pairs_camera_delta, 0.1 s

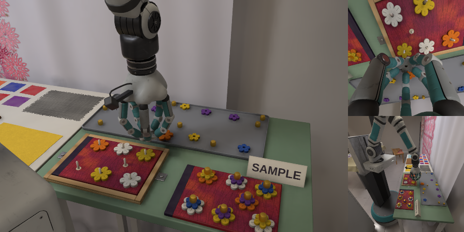R -60 31 734, 3 85 53, -2 -53 85, 28, tips 0 -22 146, 23 -7 147, 13 18 146, -14 18 147, -23 -7 146. Base. Camera 491, -3 -85 -53

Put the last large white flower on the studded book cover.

position x=-53 y=+12 z=-15 rotation rx=-0.1 ry=-0.2 rz=+0.3 grip=-15 thumb thumb_x=+0 thumb_y=+3 thumb_z=-2 index index_x=-6 index_y=+2 index_z=-3 middle middle_x=-2 middle_y=-3 middle_z=-2 ring ring_x=+4 ring_y=-5 ring_z=-3 little little_x=+5 little_y=+2 little_z=-2 | base forward=+0 left=+0 turn_left=+0.0
